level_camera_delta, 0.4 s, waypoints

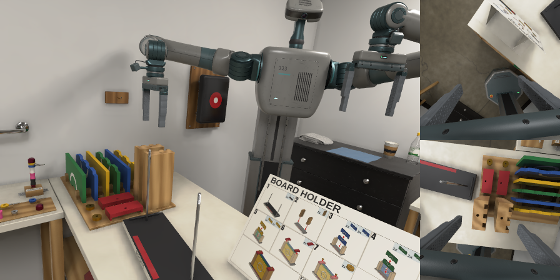R -202 192 1001, 1 100 -1, -60 2 80, 128. L 483 55 792, 0 100 0, -100 0 6, 128. Base. Camera 551, 2 24 97, 100 -10 0

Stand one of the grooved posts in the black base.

R533538481502497501500 L500500500500500500500 B500500500
